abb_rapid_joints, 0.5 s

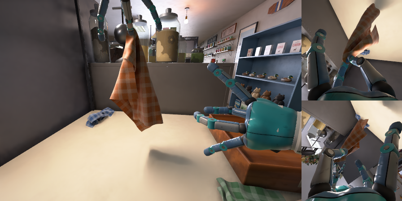R joints 26 49 -50 130 -2 -25 -38, 424 -67 213, 64 76 -11, -77 64 0, 29, tips 0 -21 123, 93 0 111, 0 21 123, -96 0 109. L joints 128 52 -102 107 -87 66 -78, 505 117 396, 57 0 -82, -76 -36 -54, 0, tips 0 -4 121, 76 0 122, 0 -12 126, -75 0 122. Torso joints 526. Base. Head 9 17. Camera 168 14 316, 94 14 -30, 15 -99 0
T_ROB_R: MoveAbsJ [26.1,49.0,-50.1,129.9,-1.6,-24.8,-37.8], vmax, fine, tool0;
T_ROB_R: g_MoveTo 29.2;
T_ROB_R: Set_thumb [0.0,-21.5,122.8];
T_ROB_R: Set_index [93.3,0.0,111.1];
T_ROB_R: Set_middle [0.0,21.1,123.1];
T_ROB_R: Set_ring [-96.0,0.0,108.6];
T_ROB_L: MoveAbsJ [128.4,52.0,-102.2,106.9,-87.3,65.6,-78.0], vmax, fine, tool0;
T_ROB_L: g_MoveTo 0.0;
T_ROB_L: Set_thumb [0.0,-4.3,121.4];
T_ROB_L: Set_index [75.7,0.0,121.8];
T_ROB_L: Set_middle [0.0,-12.1,125.6];
T_ROB_L: Set_ring [-75.0,0.0,121.7];
Set_torso [526.4];
Set_base [0.0,0.0,0.0];
Set_head [8.6,17.1];

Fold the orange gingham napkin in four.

T_ROB_R: MoveAbsJ [26.4,48.8,-50.2,129.9,-1.5,-25.0,-37.8], vmax, fine, tool0;
T_ROB_R: g_MoveTo 30.1;
T_ROB_R: Set_thumb [0.0,-22.2,122.8];
T_ROB_R: Set_index [96.3,0.0,108.2];
T_ROB_R: Set_middle [0.0,21.4,123.2];
T_ROB_R: Set_ring [-96.4,0.0,108.2];
T_ROB_L: MoveAbsJ [128.4,52.0,-102.2,106.9,-87.4,65.6,-77.8], vmax, fine, tool0;
T_ROB_L: Set_thumb [0.0,-15.2,113.9];
T_ROB_L: Set_index [75.4,0.0,121.9];
T_ROB_L: Set_middle [0.0,14.0,109.2];
T_ROB_L: Set_ring [-74.8,0.0,121.8];
